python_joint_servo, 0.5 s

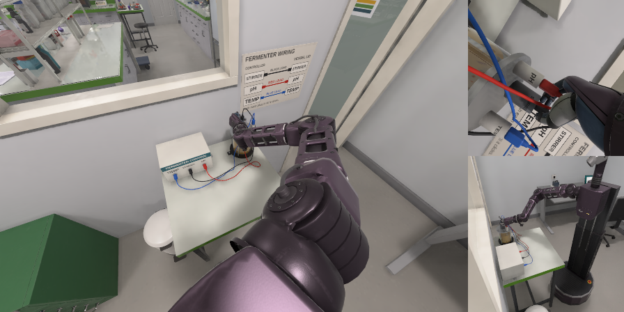R joints 35 73 -65 90 -21 -57 32, 497 -554 221, 19 -96 -21, 98 20 -4, 18, tips 12 25 104, 20 55 105, 6 55 105, -8 34 52, -18 33 48. Torso joints 767. Base. Head -48 51. Camera 101 -60 703, 43 -47 -77, -74 -67 0
arm.servo_j([0.605, 1.268, -1.139, 1.569, -0.368, -1.001, 0.565])
arm.gripper.move(0.018)
arm.move_thumb(0.012, 0.025, 0.104)
arm.move_index(0.020, 0.055, 0.105)
arm.move_middle(0.006, 0.055, 0.105)
arm.move_ring(-0.008, 0.034, 0.052)
arm.move_little(-0.018, 0.033, 0.048)
torso.move(0.767)
base.move(0.000, 0.000, 0.000)
head.move(-0.835, 0.884)

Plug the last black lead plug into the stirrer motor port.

arm.servo_j([0.638, 1.327, -1.112, 1.668, -0.288, -1.029, 0.482])
arm.gripper.move(0.025)
arm.move_thumb(0.012, 0.020, 0.105)
arm.move_index(0.020, 0.058, 0.106)
arm.move_middle(0.005, 0.058, 0.106)
arm.move_ring(-0.008, 0.034, 0.055)
arm.move_little(-0.017, 0.033, 0.050)
head.move(-0.833, 0.883)
